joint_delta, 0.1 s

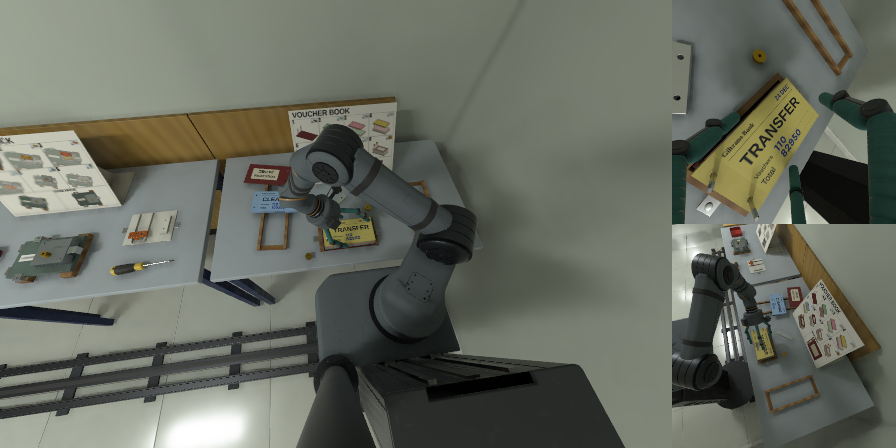R joints 40 -100 58 98 -40 70 -124, 376 53 62, -1 -61 -79, 0 -79 61, 128. Torso joints 773. Base. Camera 4 161 808, 47 -6 -88, -13 -99 0

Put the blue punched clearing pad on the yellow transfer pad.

R491509451521495534477500
